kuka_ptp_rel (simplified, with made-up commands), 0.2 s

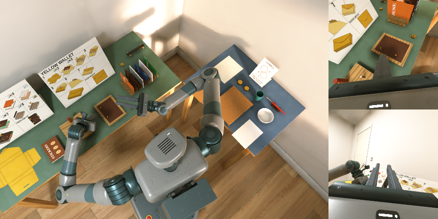R joints 73 39 -106 131 -67 -48 -55, 528 54 322, 49 81 33, 85 -52 2, 26. L joints 24 42 -22 123 -124 77 2, 601 211 104, 49 -46 -74, -66 -75 3, 0. Torso joints 695. Base. Camera -106 152 1628, 33 -21 -92, -48 -88 3

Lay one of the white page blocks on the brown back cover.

R: PTP_REL {A1 1.57, A2 0.76, A3 -2.83, A4 -0.10, A5 1.00, A6 -2.88, A7 -0.50}
